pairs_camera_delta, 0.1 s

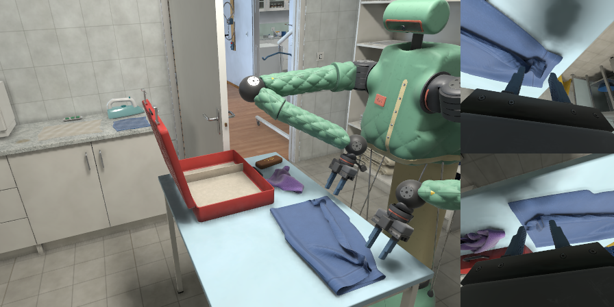R 432 151 1413, -40 89 21, 36 36 -86, 47. L 465 307 1062, -44 88 19, 36 37 -86, 48. Base. Camera 808, -4 -91 -41

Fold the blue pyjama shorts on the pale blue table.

R: position x=+2 y=-16 z=-6 rotation rx=+2.4 ry=+2.5 rz=-5.7 grip=+3 | L: position x=+5 y=-17 z=-5 rotation rx=+2.3 ry=+2.3 rz=-5.3 | base forward=+0 left=+0 turn_left=+0.0
